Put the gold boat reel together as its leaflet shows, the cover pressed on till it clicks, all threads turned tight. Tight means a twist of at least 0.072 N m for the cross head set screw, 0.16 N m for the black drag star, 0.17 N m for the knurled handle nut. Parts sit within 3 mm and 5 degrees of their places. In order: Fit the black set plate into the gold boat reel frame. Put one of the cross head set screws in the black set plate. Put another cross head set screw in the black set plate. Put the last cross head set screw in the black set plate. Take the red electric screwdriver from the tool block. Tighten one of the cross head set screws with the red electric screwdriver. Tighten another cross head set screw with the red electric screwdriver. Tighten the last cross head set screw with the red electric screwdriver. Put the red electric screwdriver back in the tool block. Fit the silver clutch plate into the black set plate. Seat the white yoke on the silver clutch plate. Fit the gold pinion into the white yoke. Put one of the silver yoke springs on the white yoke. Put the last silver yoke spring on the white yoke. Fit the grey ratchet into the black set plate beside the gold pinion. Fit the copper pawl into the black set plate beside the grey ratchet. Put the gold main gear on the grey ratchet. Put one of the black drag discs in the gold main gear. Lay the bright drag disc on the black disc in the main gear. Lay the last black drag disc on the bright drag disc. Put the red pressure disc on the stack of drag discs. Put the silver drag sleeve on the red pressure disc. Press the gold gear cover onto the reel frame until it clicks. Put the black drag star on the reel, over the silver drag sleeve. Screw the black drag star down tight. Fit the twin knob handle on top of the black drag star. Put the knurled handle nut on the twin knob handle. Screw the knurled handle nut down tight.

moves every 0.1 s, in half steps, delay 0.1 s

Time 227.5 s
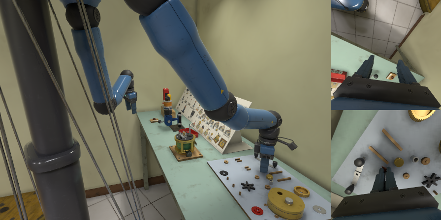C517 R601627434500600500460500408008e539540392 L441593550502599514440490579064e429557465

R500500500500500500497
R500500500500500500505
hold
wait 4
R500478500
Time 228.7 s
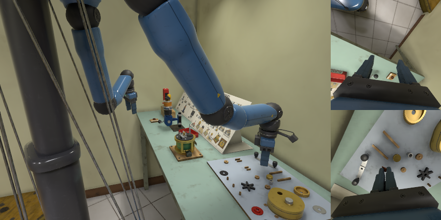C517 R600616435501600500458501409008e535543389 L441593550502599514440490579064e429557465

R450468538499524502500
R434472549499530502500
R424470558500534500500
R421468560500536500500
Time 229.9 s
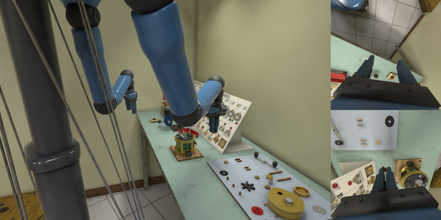C517 R552595471501600500406501465008e515547400 L441593550502599514440490579064e429557465

R420468562502538501500
R418472561502538501500
R419482559500538500500
R430506552500534500500
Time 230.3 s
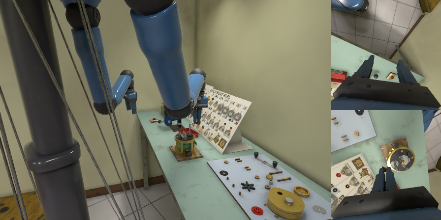C517 R532588486501600500400501497008e508542411 L441593550502599514440490579064e429557465

R446532540502526501500
R470546524502514501500
R488550509502506501500
R497542501
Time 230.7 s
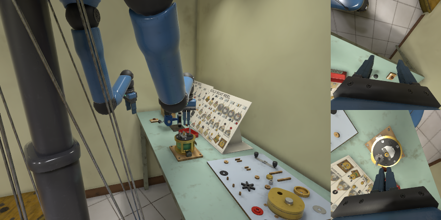C517 R524597492500600500401500511008e505540415 L441593550502599514440490579064e429557465

R500530500
R500514500
hold
hold
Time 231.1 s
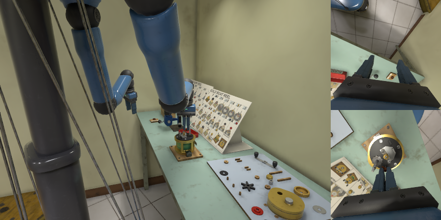C517 R524601492500600500401500511008e505540414 L441593550502599514440490579064e429557465

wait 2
R501500498
R501502498
R500506500
R500508500
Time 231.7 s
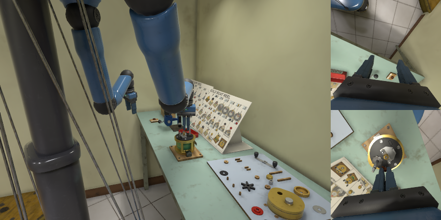C517 R524602492500600500401500511008e505540414 L441593550502599514440490579064e429557465

R500508500
R500508500
R500508500
R501508498
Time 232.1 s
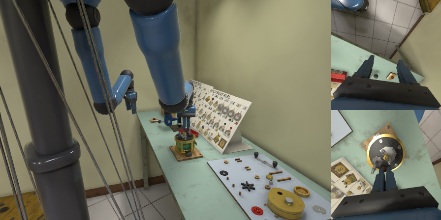C517 R524603492500600500401500511008e505540414 L441593550502599514440490579064e429557465

R501508498
R500508500
R500506500
hold
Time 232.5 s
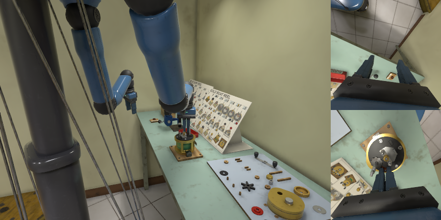C517 R524605492500600500401500511008e506540415 L441593550502599514440490579064e429557465

hold
R501502498500500500510
R501502498500500500506
hold
hold
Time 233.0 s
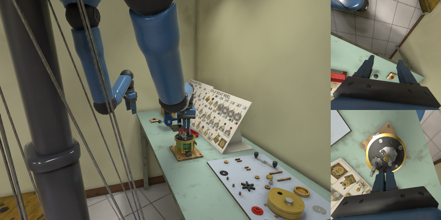C517 R524606492500600500401500511016e506540415 L441593550502599514440490579064e429557465

R500500500
hold
R498492499
R500480500
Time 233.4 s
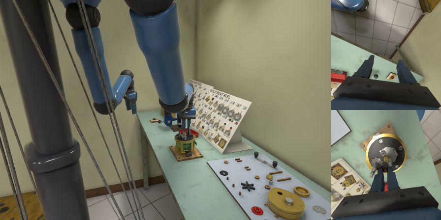C517 R524606492500600500401500511014e506540415 L441593550502599514440490579064e429557465

R500474500
R500476500
R500484500
hold
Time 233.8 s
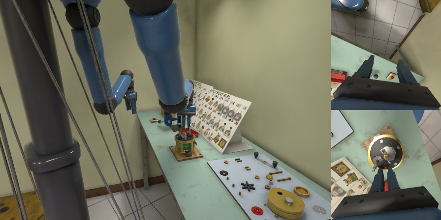C517 R524601492500600500401500511014e506540414 L441593550502599514440490579064e429557465

hold
hold
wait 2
R498478499
R500456500
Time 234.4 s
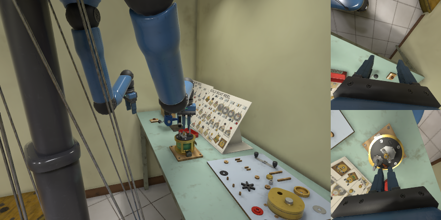C517 R524600492500600500401500511014e506540414 L441593550502599514440490579064e429557465

R501448498
R505448496500500500540
R516464484500500500540
R529482471499500502540
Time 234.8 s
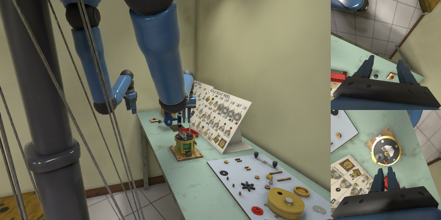C517 R525588492500600501401500511014e506541414 L441593550502599514440490579064e429557465

R541498457497500501540
R554506448498498499540
R563512440500498500534
R570516432
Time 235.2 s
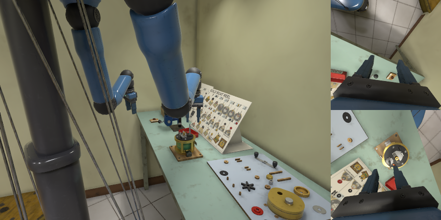C517 R533588483500600500401500510050e509544408 L441593550502599514440490579064e429557465

R572520429500498500500
R574524430
R574524430498498499500
R574522430
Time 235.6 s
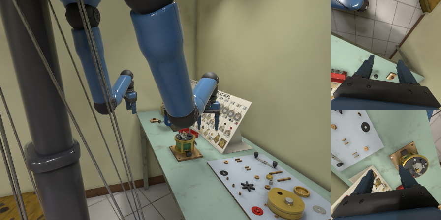C517 R549592468500600501400500509069e513548398 L441593550502599514440490579064e429557465

R572524429500498500500
R574524430
R574522430
R574522430499498497500
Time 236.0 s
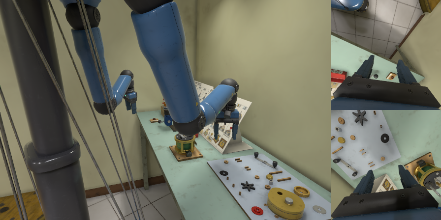C517 R566598452499600500400499507069e517551390 L441593550502599514440490579064e429557465

R571524430
R571524430498498499500
R574522430
R574522430500498500500
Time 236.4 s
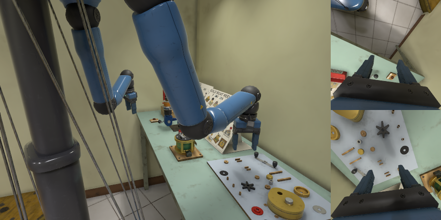C517 R582603436500600500400500506069e522551385 L441593550502599514440490579064e429557465

R574522430
R574522430
R573522431499498497500
R571522430
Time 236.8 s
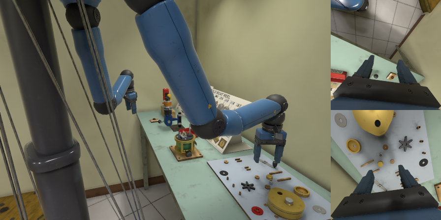C517 R599608420499600500400499505069e530549381 L441593550502599514440490579064e429557465

R568520436
R562518441500498500500
R550518450
R539518461
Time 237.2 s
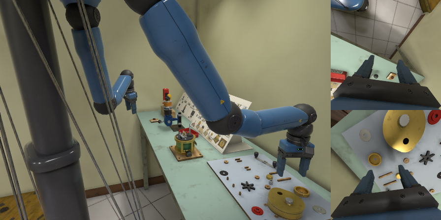C517 R614613406499600500400499503069e540544378 L441593550502599514440490579064e429557465

R526520476
R514518488
R506512494
hold
